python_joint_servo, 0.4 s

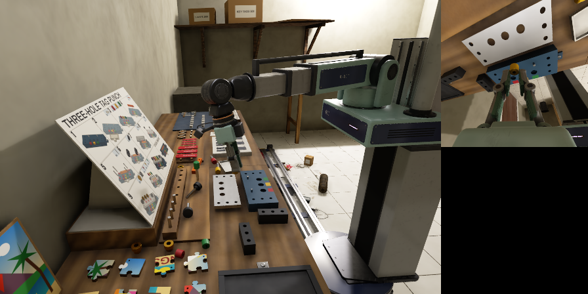R joints -23 89 71 97 9 -99 44, 576 263 102, -23 7 -97, -34 -94 1, 16. Torso joints 687. Base. Camera 650 954 443, -4 -93 -37, -100 5 -3
arm.servo_j([-0.402, 1.549, 0.071, 0.097, 0.160, -1.733, 0.763])
arm.gripper.move(0.016)
torso.move(0.687)
base.move(0.000, 0.000, 0.000)

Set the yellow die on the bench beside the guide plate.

arm.servo_j([-0.540, 1.514, 0.116, 0.141, 0.190, -1.665, 0.891])
arm.gripper.move(0.009)
